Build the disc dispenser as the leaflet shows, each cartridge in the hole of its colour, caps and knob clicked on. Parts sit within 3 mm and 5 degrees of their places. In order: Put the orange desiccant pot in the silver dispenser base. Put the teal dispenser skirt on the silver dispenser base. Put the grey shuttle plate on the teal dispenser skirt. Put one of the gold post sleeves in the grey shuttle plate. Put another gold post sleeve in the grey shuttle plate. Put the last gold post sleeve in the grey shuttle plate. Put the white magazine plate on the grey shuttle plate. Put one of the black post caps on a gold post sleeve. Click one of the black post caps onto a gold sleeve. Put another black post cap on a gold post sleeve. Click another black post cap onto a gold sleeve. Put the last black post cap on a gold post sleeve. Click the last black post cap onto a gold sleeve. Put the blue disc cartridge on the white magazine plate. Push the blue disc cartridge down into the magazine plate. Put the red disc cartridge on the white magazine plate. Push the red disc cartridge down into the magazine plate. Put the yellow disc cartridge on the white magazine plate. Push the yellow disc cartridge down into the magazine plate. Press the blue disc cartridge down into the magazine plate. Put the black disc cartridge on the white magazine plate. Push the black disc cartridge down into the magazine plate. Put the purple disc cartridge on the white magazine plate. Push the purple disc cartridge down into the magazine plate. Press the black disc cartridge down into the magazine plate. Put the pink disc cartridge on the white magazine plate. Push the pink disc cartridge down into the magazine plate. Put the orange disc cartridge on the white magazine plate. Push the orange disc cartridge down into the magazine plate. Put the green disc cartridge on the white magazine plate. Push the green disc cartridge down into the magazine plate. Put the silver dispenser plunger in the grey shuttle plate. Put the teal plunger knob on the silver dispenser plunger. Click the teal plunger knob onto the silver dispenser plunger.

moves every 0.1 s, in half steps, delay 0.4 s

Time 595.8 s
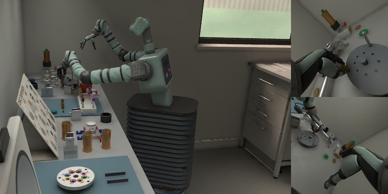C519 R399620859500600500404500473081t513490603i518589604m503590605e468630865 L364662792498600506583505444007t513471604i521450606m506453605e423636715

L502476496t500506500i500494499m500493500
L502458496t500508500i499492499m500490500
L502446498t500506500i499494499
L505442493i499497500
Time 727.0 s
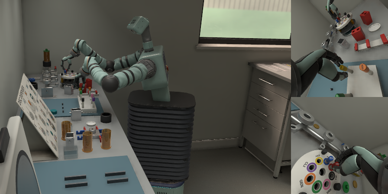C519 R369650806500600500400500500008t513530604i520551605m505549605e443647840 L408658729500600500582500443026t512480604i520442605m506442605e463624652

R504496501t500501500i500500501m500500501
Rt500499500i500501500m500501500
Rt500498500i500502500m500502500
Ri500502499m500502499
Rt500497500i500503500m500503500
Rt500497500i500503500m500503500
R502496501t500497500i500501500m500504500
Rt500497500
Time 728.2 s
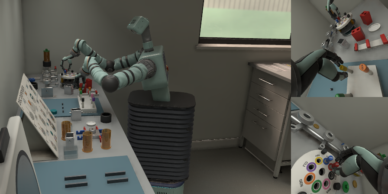C519 R369649807500600500400500500018t513525604i520555605m505555605e443647840 L408657729500600500582500443026t512480604i520442605m506442605e463624652

hold
R504492501
R504484501
R504478501
R503476503
R503482503
R504490501
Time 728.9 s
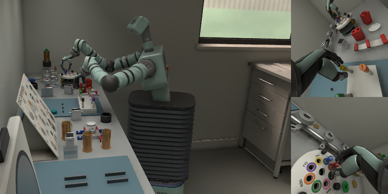C519 R369649807500600500400500500020t512523604i520556605m505556605e443647840 L408658729500600500582500443026t512480604i520442605m506442605e463624652

hold
hold
hold
Lt500494500i500504500m500504500
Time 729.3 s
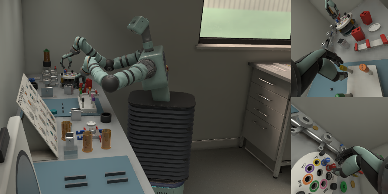C519 R369645807500600500400500500020t512523604i520556605m505556605e442645840 L408657729500600500582500443026t512480604i520442605m506442605e463624652

hold
Lt500494500i500504500m500504500
Lt500495500i500504500m500504500
Lt500496500i500504500m500504500
Lt500495500i500504500m500504500
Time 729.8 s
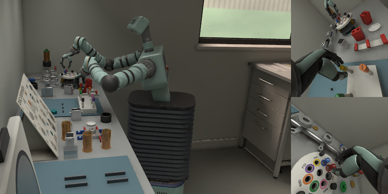C519 R369645806500600500400500500020t512523604i520556605m505556605e442645840 L408657729500600500582500443021t512478605i520444605m506443605e463624652

Li500504500m500504500
Lt501497499i500501500m499500500
Lt501492497i499502499m499502499
Lt502488496i499504498m499504498
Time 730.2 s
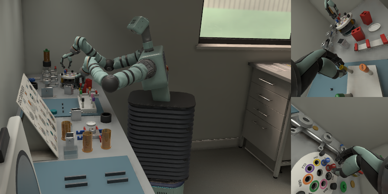C519 R369645806500600500400500500020t512523604i520556605m505556605e442645840 L408658729500600500582500443011t512472605i520448605m506448605e463624652

R504494507499496502500 L501486502t501489496i499506498
R506486516499488502500 L501464502i499507498m500505498
R509480526500482500500 L501442504
R513474535500474500500 L500424506500498500500i498508498
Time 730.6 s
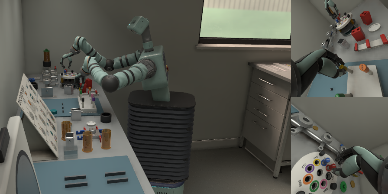C519 R369645806500600500400500500020t512523604i520556605m505556605e442645840 L408657729500600500582500443008t513470604i520448605m505449605e463624652

R513470541500470500500 L493412517500496500500t501490497
R514468544500468500500 L483406535500494500500
R514468544498468499500 L474412553500490500500
R512468543498468499500 L466428571500488500500
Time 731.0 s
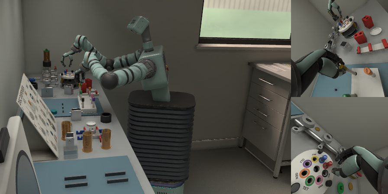C519 R370642810500600500401500489020t512523604i520556605m505556605e442645842 L408649730500600500582500443007t512469604i520449605m505450605e462620652

R513470541500468500500 L459446584499486502500
R513470539500470500500 L454464591499484502500
R513472535500474500500e497482512 L451478594499482502500e436490602
R510480528500480500500 L451488596501482502500
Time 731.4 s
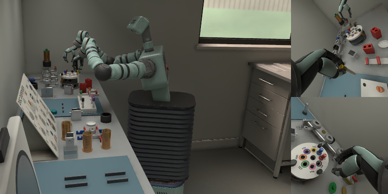C519 R372636820500600500406500465020t512523604i520556605m505556605e443642850 L403630739501600500585500448007t512470604i520449606m505451605e452612660

R508486515500488500500 L451496596501484502500
L451498596501484502500
L451502596501482502500
R504496501500500500500 L451504596501482502500
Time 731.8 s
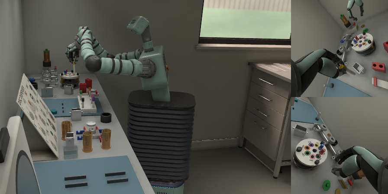C519 R375631828500600500416500445020t512523604i520556605m505556605e443638854 L392623759501600499591499459007t512470604i520449606m505451605e437606681

L453514588501484502500
R502496499 L458530579501486502500
L471540556501490502500
L487544523
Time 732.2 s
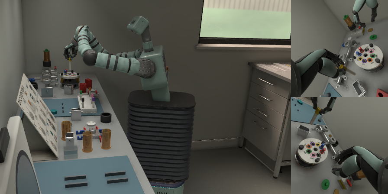C519 R375630829500600500418500442020t512523604i520556605m505556605e443637855 L380623780501600499596499471007t512470604i520449606m505451605e429603705

L498538501501498502500
L501526496
L503514497
L502506499
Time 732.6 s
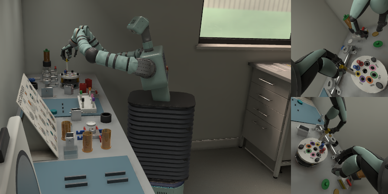C519 R375630830500600500418500442020t512523604i520556605m505556605e443637855 L372630796501600499598499480007t512470604i520449606m505451605e429604726

L502502499
hold
hold
hold
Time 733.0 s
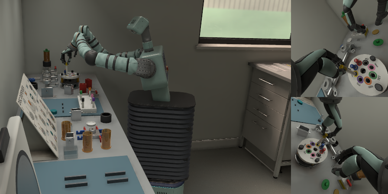C519 R375630829500600500418500442020t512523604i520556605m505556605e443637855 L372635796500600499598500481007t512470604i520449606m505451605e428608726

hold
hold
R504496495 L504496495
hold
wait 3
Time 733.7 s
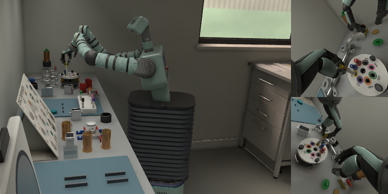C519 R375630829500600500418500442020t512523604i520556605m505556605e443637855 L372636796500600499598500481007t512470604i520449606m505451605e428608726

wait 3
Lt500490497i499508497m500503499
hold
L505498497504500501500
L506498495505500504500
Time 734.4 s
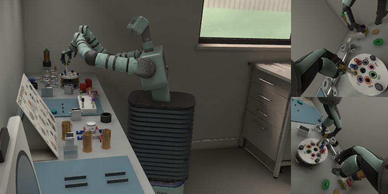C519 R375630829500600500418500442020t512523604i520556605m505556605e443637855 L372636795500600499598500481007t512470604i520449606m505451605e428608725

L504498495505500504500
L503498497505500504500
L503500497
L503504497504500501500t503490496m500504498
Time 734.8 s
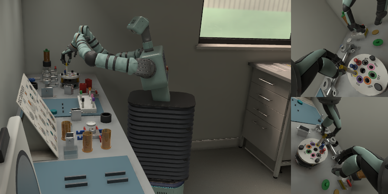C519 R375630829500600500418500442020t512523604i520556605m505556605e443637855 L372636795500600501598501481007t510470604i520450605m505450605e428609725

L503510497
L503512497
L502508499
hold
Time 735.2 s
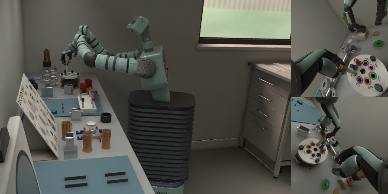C519 R375630829500600500418500442020t512523604i520556605m505556605e443637855 L372636795497600504598503481007t510470604i520450605m505450605e428610722

hold
hold
Rt500504500i500496500m500495500 Lt502494499i499504499m500502500
L502500499500498500500t500499500i500501500m500501500
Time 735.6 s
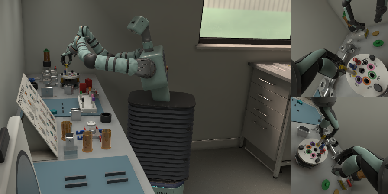C519 R375630829500600500418500442020t512523604i520556605m505556605e443637855 L372639795497600505598504481007t511470604i520450605m505451604e427612721

Rt500504500i500496500m500495500 Lt500501500i500499500m500499500
Rt501500500i500499500m500499500 Lt500501500i500498500m500498500
Rt500504499i499498499m500498499 Lt500502500i500498500m500497500
Rt500501500i500498500m500499500 Lt500502500i500497500m500497500
R504496499i500499500m500499500 Lt501507500i500494500m500494500
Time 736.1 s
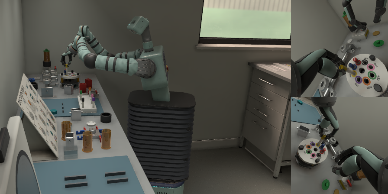C519 R375630829500600500418500442014t513526604i520553605m505552605e443637855 L372639795497600505598504482008t511471604i521450605m505450605e427611721

R504496495t500504499i500498500m500497499 L503492497m500494500
R502496480t500500501i500499500m500499500 L503474497t502505500
R501494461t500502500 L506456493500502500500i500498500
R499494439t500506498i499497499m500498499 L515446469500504500500
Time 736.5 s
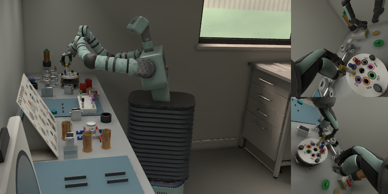C519 R375630829500600500418500442010t513528604i520551605m505550605e443637855 L372639795497600505598504482014t510473604i521447605m505447605e427612721

R498494422t500499500i500500501m500501500 L528448441500506500500
R499492412t500498501i500500501m500501501e487492444 L537468417500508500500
R498494410e488490442 L543490404498510499500
R497496412e489488447 L544502400499510498500
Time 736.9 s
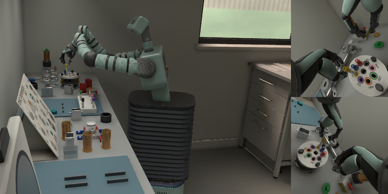C519 R374629823500600500418500442007t513530604i520550605m505549605e442637853 L373633794497600505598504481024t512479604i521442605m505442605e427609721

R499500425e493492452 L544510402497510497500
R500510452e498502470 L544512402497510497500
R502518478e501512488 L545512403499510498500
R504514495 L545514405499510498500
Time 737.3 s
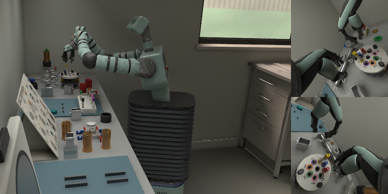C519 R373629804500600500418500442008t513529605i520549606m505550605e439635843 L381628775497600505597504474025t513479604i521442605m505442605e429607703

L543512404497512497500
L545512403496512499500
L545512403496510499500
L543512404499510498500
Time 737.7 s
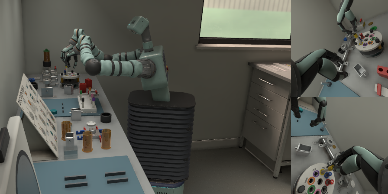C519 R372632794500600500418500442008t513529605i520549606m505550606e439635836 L390631754498600504594504467025t513479604i521442605m505442605e437610680

L543512404499510498500
L545514403497510497500
L545514403497510497500
L545512403499510498500
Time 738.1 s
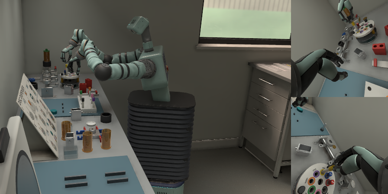C519 R372632794500600500418500442008t513529605i520549606m505550606e439636836 L399634732498600503591503459025t513479604i521442605m505442605e452611660

L547512405498512499500
L544512407496512499500
R503498503 L542514408496510499500
L538526413498508499500
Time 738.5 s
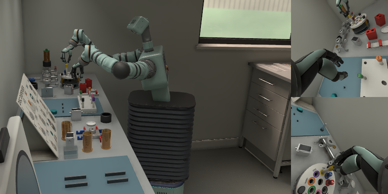C519 R372632794500600500418500442008t513529605i520549606m505550606e439636836 L409638710500600502588501452025t513479604i521442605m505442605e477603646

L533538424498508499500
L521544456
L510542486
L504524499
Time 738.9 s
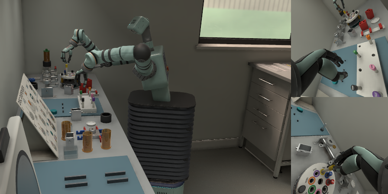C519 R373632795500600500418500442008t513529605i520549606m505550606e439636836 L418642690500600501584500446025t513479604i521442605m505442605e501581650

hold
hold
hold
hold
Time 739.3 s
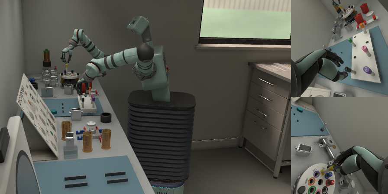C519 R373632794500600500418500442008t513529605i520549606m505550606e439636836 L421652681500600501582500443025t513479604i521442605m505442605e506580650

hold
R503498505 L501498504
hold
hold
L501496502
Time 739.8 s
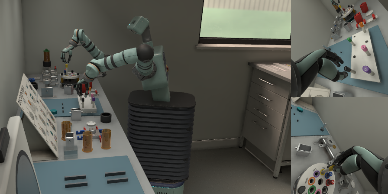C519 R373632794500600500418500442008t513529605i520549606m505550606e439636836 L421652681500600500582500443025t513479604i521442605m505442605e505581650

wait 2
Rt501506499i498496499m499495498
hold
Ri498496499m499495499
Rt500502500i499497499
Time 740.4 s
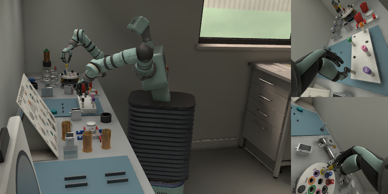C519 R373632795500600500418500442008t513529605i520549606m505550606e439636836 L421652682500600500582500443025t513479604i521442605m505442605e505581650

Rm499499500
hold
hold
hold
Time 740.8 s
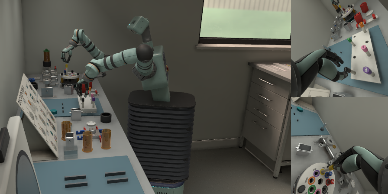C519 R373632795500600500418500442000t514534604i517545605m504544604e439636836 L421652682500600500582500443025t513479604i521442605m505442605e505581650

hold
R501506502 L504506501
R499516502 L504518501
R499522502 L502522501
R501526502 L502518501
R503532505 L504510501
R500540506t500501499i501499500
